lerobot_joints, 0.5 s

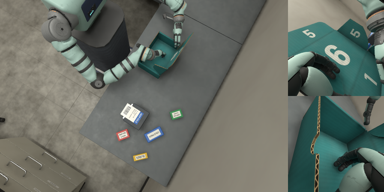R joints 48 27 -53 99 59 -73 36, 465 11 814, 0 1 -100, 63 78 1, 63, tips 12 1 104, 18 78 105, 3 77 105. L joints 29 32 -15 99 96 -54 -28, 535 103 918, 31 -51 -80, -43 68 -60, 44, tips 13 -11 104, 18 -69 105, 4 -66 105. Torso joints 247. Base. Camera 612 -402 1888, -8 14 -99, 87 50 0
{"right_j1.pos": 47.6, "right_j2.pos": 27.3, "right_j3.pos": -52.8, "right_j4.pos": 98.7, "right_j5.pos": 59.4, "right_j6.pos": -73.0, "right_j7.pos": 36.4, "right_grip.pos": 79, "right_thumb_x.pos": 12.0, "right_thumb_y.pos": 1.1, "right_thumb_z.pos": 104.0, "right_index_x.pos": 17.8, "right_index_y.pos": 77.5, "right_index_z.pos": 105.3, "right_middle_x.pos": 3.3, "right_middle_y.pos": 76.8, "right_middle_z.pos": 104.5, "left_j1.pos": 28.8, "left_j2.pos": 31.9, "left_j3.pos": -15.4, "left_j4.pos": 98.6, "left_j5.pos": 95.9, "left_j6.pos": -54.2, "left_j7.pos": -27.8, "left_grip.pos": 55, "left_thumb_x.pos": 13.0, "left_thumb_y.pos": -10.5, "left_thumb_z.pos": 104.5, "left_index_x.pos": 18.3, "left_index_y.pos": -68.7, "left_index_z.pos": 105.1, "left_middle_x.pos": 3.7, "left_middle_y.pos": -65.6, "left_middle_z.pos": 105.1, "t1.pos": 247.4, "forward.pos": 0.0, "left.pos": 0.0, "turn_left.pos": 0.0}

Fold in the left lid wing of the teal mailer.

{"right_j1.pos": 46.9, "right_j2.pos": 27.2, "right_j3.pos": -53.1, "right_j4.pos": 98.1, "right_j5.pos": 58.4, "right_j6.pos": -71.8, "right_j7.pos": 35.7, "right_grip.pos": 79, "right_thumb_x.pos": 14.4, "right_thumb_y.pos": 1.8, "right_thumb_z.pos": 104.2, "right_index_x.pos": 17.6, "right_index_y.pos": 77.4, "right_index_z.pos": 105.3, "right_middle_x.pos": 4.8, "right_middle_y.pos": 79.5, "right_middle_z.pos": 106.5, "left_j1.pos": 26.0, "left_j2.pos": 41.2, "left_j3.pos": -18.6, "left_j4.pos": 115.8, "left_j5.pos": 86.6, "left_j6.pos": -62.7, "left_j7.pos": -3.4, "left_grip.pos": 58, "left_thumb_x.pos": 13.1, "left_thumb_y.pos": -10.3, "left_thumb_z.pos": 104.5, "left_index_x.pos": 17.3, "left_index_y.pos": -67.7, "left_index_z.pos": 105.1, "left_middle_x.pos": 3.7, "left_middle_y.pos": -71.0, "left_middle_z.pos": 105.1, "t1.pos": 246.0, "forward.pos": 0.1, "left.pos": 0.0, "turn_left.pos": 0.0}
